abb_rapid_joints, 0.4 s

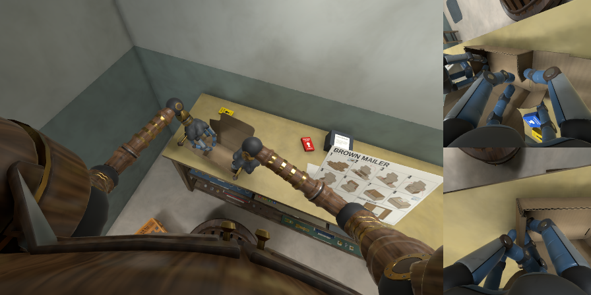R joints 49 34 -107 110 27 -93 40, 493 -15 31, 13 4 -99, 89 43 13, 0, tips 0 37 112, 21 1 180, 2 21 182, -11 -1 180. L joints 71 37 -90 94 72 -88 -44, 558 186 70, -14 -57 -81, -44 77 -47, 34, tips 0 33 182, 20 0 179, 0 -20 179, -80 -1 185. Torso joints 510. Base. Camera 95 16 917, 48 11 -87, 22 -98 0
T_ROB_R: MoveAbsJ [48.6,34.3,-106.7,110.2,27.1,-92.6,40.3], vmax, fine, tool0;
T_ROB_R: g_MoveTo 0.0;
T_ROB_R: Set_thumb [0.0,37.2,112.2];
T_ROB_R: Set_index [21.0,0.7,179.6];
T_ROB_R: Set_middle [1.6,21.0,181.9];
T_ROB_R: Set_ring [-11.1,-1.3,179.8];
T_ROB_L: MoveAbsJ [71.1,36.6,-90.5,94.5,72.4,-88.0,-43.9], vmax, fine, tool0;
T_ROB_L: g_MoveTo 33.8;
T_ROB_L: Set_thumb [0.0,33.5,181.7];
T_ROB_L: Set_index [20.2,0.0,179.2];
T_ROB_L: Set_middle [0.3,-19.9,179.0];
T_ROB_L: Set_ring [-80.3,-0.9,185.5];
Set_torso [509.7];
Set_base [0.0,0.0,0.0];

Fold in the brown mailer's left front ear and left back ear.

T_ROB_R: MoveAbsJ [45.0,34.2,-104.0,107.5,28.4,-95.1,39.7], vmax, fine, tool0;
T_ROB_R: Set_thumb [0.0,29.9,131.8];
T_ROB_R: Set_index [17.6,-1.2,177.7];
T_ROB_R: Set_middle [-2.0,8.6,178.1];
T_ROB_R: Set_ring [-8.9,1.1,177.7];
T_ROB_L: MoveAbsJ [74.5,35.7,-92.9,97.5,71.4,-89.3,-42.8], vmax, fine, tool0;
T_ROB_L: g_MoveTo 33.1;
T_ROB_L: Set_thumb [0.0,32.7,181.4];
T_ROB_L: Set_index [19.9,0.0,179.0];
T_ROB_L: Set_middle [0.2,-19.6,179.2];
T_ROB_L: Set_ring [-75.7,-1.2,185.8];
Set_torso [508.6];
